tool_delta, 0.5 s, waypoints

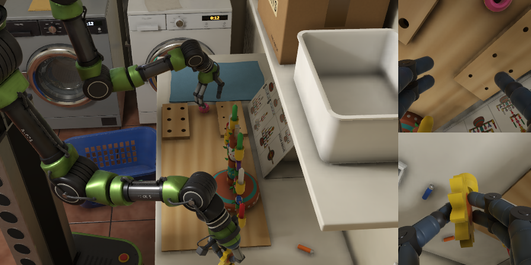R 72 1061 723, 12 99 11, -71 0 71, 11, tips 0 -16 146, 12 11 146, -12 14 145. L 38 1098 1446, 5 100 -8, 75 1 66, 68, tips 0 43 146, 12 -42 147, -12 -42 147. Base. Camera 1233, 0 66 75, 100 0 0

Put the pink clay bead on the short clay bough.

R500500500500500500489t500520491i500484493m500482492 L596545566497495488501t500500500i500500500m500500500 B500500500
